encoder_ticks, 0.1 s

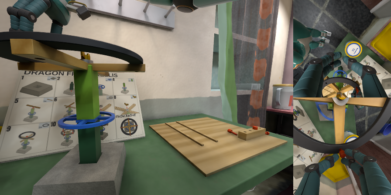R joints 119 47 -78 69 -55 85 85, 532 -28 319, -1 39 -92, -83 51 23, 9, tips 0 -16 145, 12 14 147, -12 4 144. L joints 154 66 -111 99 -43 91 70, 386 154 373, 0 0 -100, 96 28 0, 3, tips 0 11 145, 12 -9 146, -12 -9 146. Torso joints 470. Base. Head -40 6. Camera 178 -59 228, 76 -64 -11, -64 -76 0
3398,2584,1162,2829,1422,3016,3009,9,0,-16,145,12,14,147,-12,4,144,3802,2793,781,3177,1561,3081,2841,3,0,11,145,12,-9,146,-12,-9,146,470,0,0,2048,1592,2117

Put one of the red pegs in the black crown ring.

3397,2584,1162,2829,1422,3016,3009,27,0,-22,146,12,23,146,-12,23,146,3802,2793,781,3176,1561,3081,2841,3,0,11,145,12,-9,146,-12,-10,146,470,0,0,2048,1592,2117
